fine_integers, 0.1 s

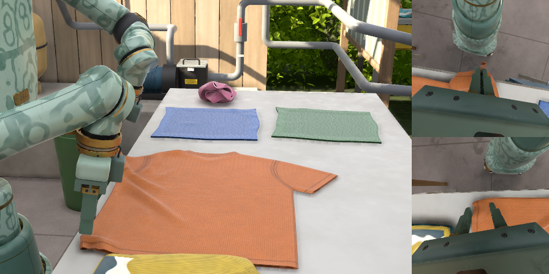R 382 -251 850, -18 -4 -98, -27 96 1, 40. L 295 80 853, -35 -3 -94, -7 100 -1, 3. Base. Camera 712 -1007 1269, -17 93 -33, 98 18 0
38200,-25085,84981,4014,-29340,209,4026,29538,7981,85325,884,-27855,296,315,0,0,0

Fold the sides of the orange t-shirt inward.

38182,-25285,84743,6126,-29171,260,4026,29536,7984,85326,883,-27854,297,114,0,0,0
